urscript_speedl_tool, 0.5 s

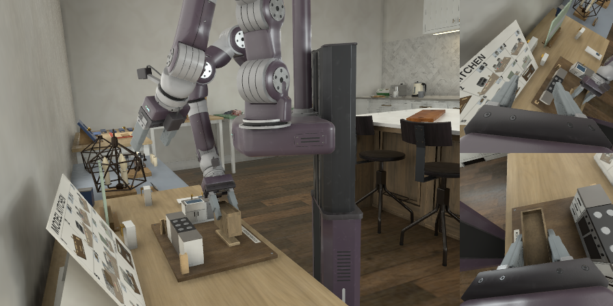R -29 381 1041, 26 70 -67, -93 0 -37, 46. L -190 121 839, -48 75 46, 69 0 73, 71. Base. Camera 1276, -1 19 98, 100 5 0

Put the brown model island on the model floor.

speedl(in_tool([-0.012, -0.001, 0.012, 0.00, 0.00, 0.00]), a=5) # right
rq_move(157) # right
speedl(in_tool([0.000, 0.000, 0.000, 0.00, 0.00, 0.00]), a=5) # left
rq_move(62) # left
set_base([0.000, 0.000, 0.000])
